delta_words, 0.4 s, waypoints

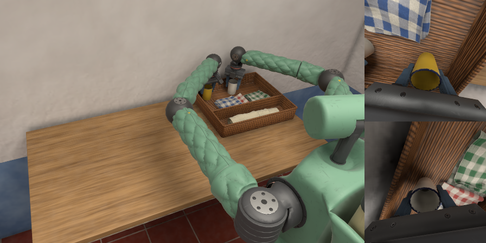R 338 961 1545, -1 100 -1, 89 0 -45, 57. L 179 962 1486, -7 98 16, -92 0 -39, 56. Base. Camera 1019, 2 63 78, 100 -4 0

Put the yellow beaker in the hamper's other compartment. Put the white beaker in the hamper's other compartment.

R down 4 close 2 L right 1 down 3 close 3 B500500500
